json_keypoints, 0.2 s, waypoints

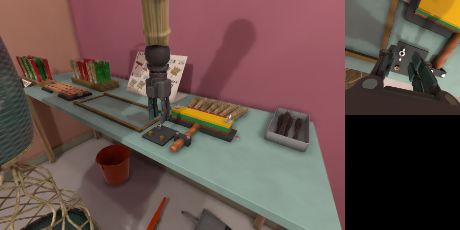R 547 -262 66, 0 0 -100, 24 -97 0, 40. Base. Camera 175 -690 355, 65 62 -45, 70 -72 2
{"arm": {"points": [546.6, -261.9, 186.1, 539.8, -232.9, 66.0, 554.3, -291.5, 66.2]}, "base": [0.0, 0.0, 0.000]}

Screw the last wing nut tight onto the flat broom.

{"arm": {"points": [547.4, -262.0, 186.1, 540.3, -232.7, 66.0, 554.1, -291.5, 66.1]}, "base": [-0.1, 0.0, 0.000]}
